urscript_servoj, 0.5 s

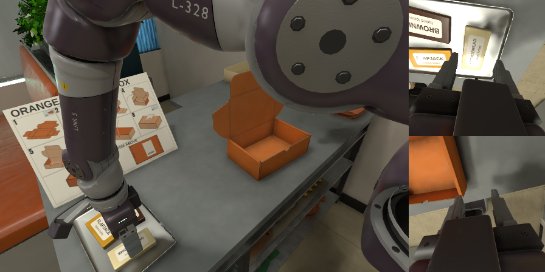R joints 9 41 4 115 15 18 -22, 435 -228 147, 5 7 -100, -2 -100 -7, 50. L joints 34 64 -5 97 0 23 -119, 424 439 67, 0 1 -100, -100 -9 0, 66. Torso joints 781. Base. Camera 90 427 498, 71 -43 -56, -55 -83 -7
servoj([0.1543, 0.7145, 0.0640, 2.0157, 0.2640, 0.3134, -0.3835]) # right
rq_move(118) # right
servoj([0.6018, 1.1227, -0.0920, 1.6952, -0.0065, 0.4067, -2.0734]) # left
rq_move(76) # left
set_torso([0.781])
set_base([0.000, 0.000, 0.0000])

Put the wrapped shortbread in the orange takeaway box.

servoj([0.1549, 0.7137, 0.0645, 2.0167, 0.2655, 0.3125, -0.3857]) # right
servoj([0.5934, 1.2530, -0.0701, 1.5833, -0.0079, 0.3664, -2.0632]) # left
set_base([0.000, 0.000, 0.0001])
